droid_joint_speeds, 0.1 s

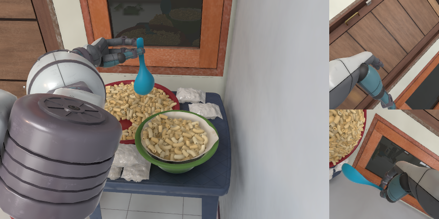R joints 9 71 -12 117 -33 -61 14, 630 -641 968, 37 -93 -5, 93 37 -2, 0, tips 20 46 153, 33 66 154, 7 65 154. L joints 17 32 -24 111 69 11 33, 637 102 896, 51 -86 -2, -83 -48 -28, 119, tips 21 13 152, 30 -130 154, 6 -130 154. Torso joints 481. Camera -153 -801 1351, 79 8 -61, 9 -100 -2

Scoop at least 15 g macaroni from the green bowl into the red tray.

[-0.77, 0.21, 0.51, 0.07, -0.27, -0.12, 0.69, 1.00, 0.000, 0.000, 0.000, 0.000, 0.000, 0.000, 0.000, 0.000, 0.000, 0.00, 0.00, 0.00, 0.00, 0.00, 0.00, 0.00, 0.00, 0.000, 0.000, 0.000, 0.000, 0.000, 0.000, 0.000, 0.000, 0.000, 0.000]
